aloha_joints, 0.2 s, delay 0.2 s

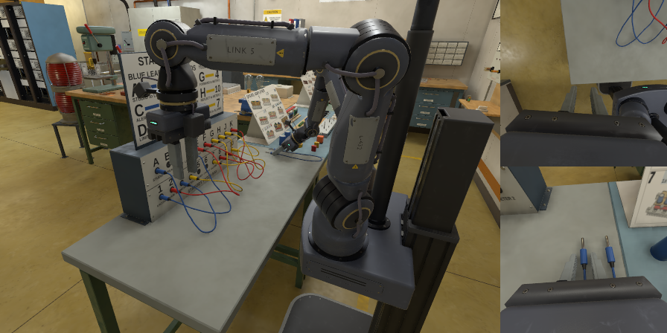R joints 13 30 -38 119 111 40 -151, 461 -422 16, 74 5 -67, 6 -100 0, 26. L joints 43 -3 24 82 -18 93 -30, 341 418 310, 0 0 -100, -15 -99 0, 26. Torso joints 524. Base. Camera 19 797 544, 39 -81 -43, -90 -44 1
[0.752, -0.050, 0.419, 1.439, -0.309, 1.623, -0.519, 0.23, 0.232, 0.530, -0.663, 2.079, 1.945, 0.704, -2.627, 0.23, 0.524, 0.000, 0.000, 0.000]

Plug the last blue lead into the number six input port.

[0.751, -0.049, 0.419, 1.439, -0.309, 1.623, -0.518, 0.23, 0.227, 0.528, -0.663, 2.085, 1.958, 0.697, -2.631, 0.00, 0.524, 0.000, 0.000, 0.000]
